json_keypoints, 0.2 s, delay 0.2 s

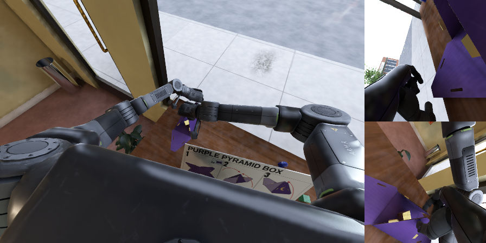R 385 76 100, 31 -6 -95, 20 98 0, 17, tips 15 24 124, 16 68 125, 7 44 69, -10 41 62, -22 40 56. L 572 44 18, 48 -17 -86, 14 98 -12, 29, tips 17 -17 107, 16 -77 108, 6 -44 74, -10 -40 66, -21 -39 60. Base. Head 15 61. Camera 56 17 664, 46 12 -88, 25 -97 0
{"right": {"points": [347.7, 83.2, 214.0, 381.6, 58.1, 100.1, 388.8, 94.1, 100.3], "thumb": [15.2, 24.1, 124.0], "index": [15.5, 67.6, 125.3], "middle": [6.7, 43.9, 68.8], "ring": [-9.6, 41.2, 61.8], "little": [-21.7, 40.2, 55.5]}, "left": {"points": [514.3, 64.8, 121.3, 575.0, 67.8, 14.9, 568.3, 19.9, 20.9], "thumb": [16.5, -16.8, 106.6], "index": [15.9, -77.2, 107.9], "middle": [6.1, -43.9, 73.8], "ring": [-9.8, -39.8, 66.1], "little": [-21.5, -39.1, 60.1]}, "base": [0.0, 0.0, 0.000], "head": [0.256, 1.070]}

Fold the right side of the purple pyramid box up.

{"right": {"points": [339.6, 85.1, 212.1, 380.2, 60.8, 100.6, 386.6, 92.5, 100.7], "thumb": [15.2, 27.1, 124.0], "index": [15.5, 64.6, 125.3], "middle": [6.6, 44.0, 68.7], "ring": [-9.7, 41.2, 62.2], "little": [-21.5, 40.2, 55.4]}, "left": {"points": [513.7, 60.7, 109.3, 575.9, 62.6, 3.8, 568.2, 14.6, 9.8], "thumb": [16.4, -16.7, 106.3], "index": [15.5, -77.2, 107.8], "middle": [6.1, -44.0, 73.8], "ring": [-9.9, -39.7, 66.1], "little": [-21.3, -39.1, 60.2]}, "base": [-0.2, 0.1, 0.000]}
